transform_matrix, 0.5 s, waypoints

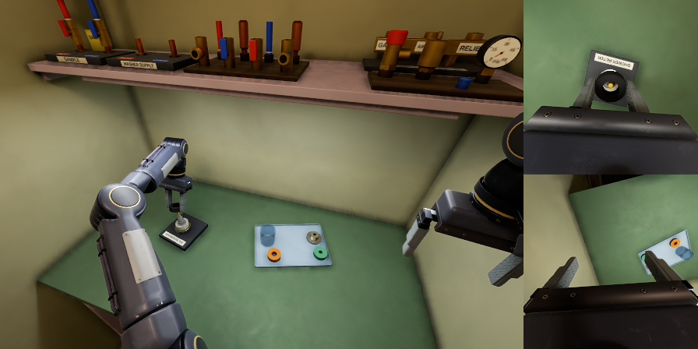R 356 -163 416, 0 0 -100, 0 100 0, 110. L 446 569 155, -34 -4 -94, -9 100 -1, 48. Base. Camera 52 37 741, 73 33 -60, 41 -91 0
right matrix: -1.000 0.001 -0.002 0.356 0.001 1.000 -0.002 -0.163 0.002 -0.002 -1.000 0.416; gripper: 0.110
left matrix: -0.936 -0.087 -0.341 0.446 -0.079 0.996 -0.036 0.569 0.343 -0.007 -0.939 0.155; gripper: 0.048
base: 0.000 0.000 0.000

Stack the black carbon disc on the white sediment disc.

right matrix: -1.000 0.001 -0.001 0.357 0.001 1.000 -0.001 -0.164 0.001 -0.001 -1.000 0.416
left matrix: -0.937 -0.087 -0.340 0.447 -0.080 0.996 -0.035 0.569 0.341 -0.006 -0.940 0.106; gripper: 0.045
